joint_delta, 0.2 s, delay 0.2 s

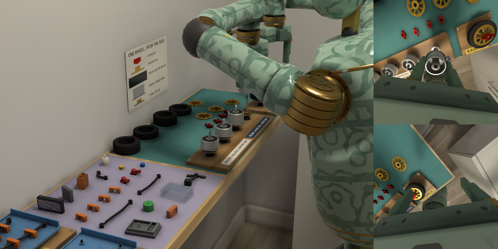R joints 138 61 -108 109 -111 118 -155, 483 -313 130, 0 0 -100, -32 -95 0, 110. L joints 124 -2 -88 85 146 -114 100, 447 -84 126, 0 0 -100, -43 -90 0, 44. Torso joints 195. Camera -271 1196 558, 55 -75 -36, -81 -59 -1

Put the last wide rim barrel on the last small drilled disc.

L493502498506490506499492
